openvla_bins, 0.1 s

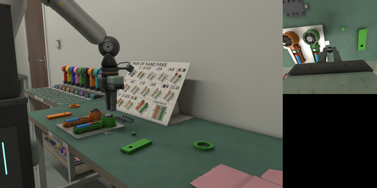R -114 50 839, 1 99 17, 65 12 -75, 20. Base. Camera 304, -1 -98 -18

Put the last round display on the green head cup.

123 125 145 128 128 128 0 128 128 128
